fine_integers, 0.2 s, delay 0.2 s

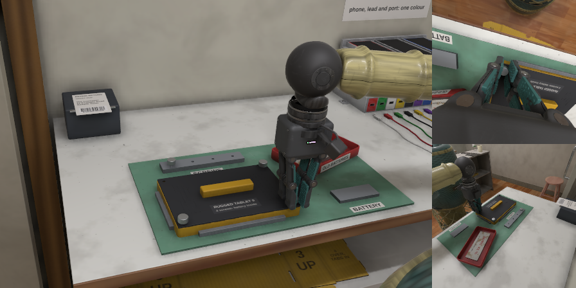R 571 -97 48, 0 0 -100, 3 100 0, 13. Camera -31 285 513, 82 -31 -47, -33 -94 5
57106,-9670,4756,-524,-31409,-68,1303

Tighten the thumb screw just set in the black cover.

57098,-9690,4830,-12881,-28618,-57,798
